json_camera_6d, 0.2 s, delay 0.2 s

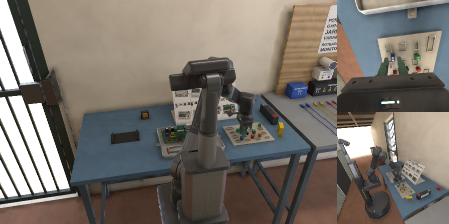R 423 126 1480, 3 85 53, -14 -52 84, 24. Base. Camera 1771, -3 -85 -53
{"arm": {"position": [0.423, 0.126, 1.480], "rotation": [-0.990, 0.100, -0.099, -0.136, -0.518, 0.844], "gripper": 0.024}, "base": [0.000, 0.000, 0.000]}

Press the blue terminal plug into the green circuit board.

{"arm": {"position": [0.423, 0.141, 1.490], "rotation": [-0.991, 0.094, -0.092, -0.128, -0.518, 0.846], "gripper": 0.024}, "base": [0.000, 0.000, 0.000]}
